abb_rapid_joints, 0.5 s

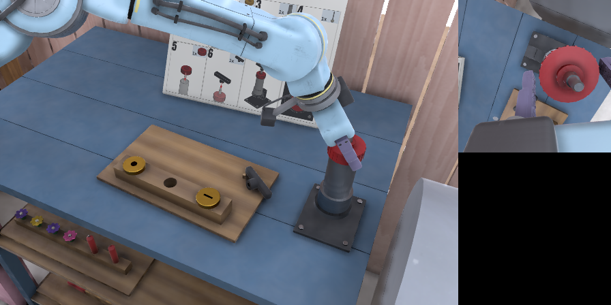R joints 0 62 -33 56 24 46 -23, 807 -190 1007, 46 -19 -87, -37 -93 1, 70. Torso joints 585. Camera 385 -581 1483, 34 63 -69, 87 -48 -1
MoveAbsJ [-0.3,62.1,-33.4,56.3,24.4,46.3,-22.7], vmax, fine, tool0;
g_MoveTo 69.6;
Set_torso [584.9];

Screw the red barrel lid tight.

MoveAbsJ [18.0,58.2,-4.7,57.1,18.4,54.7,-77.0], vmax, fine, tool0;
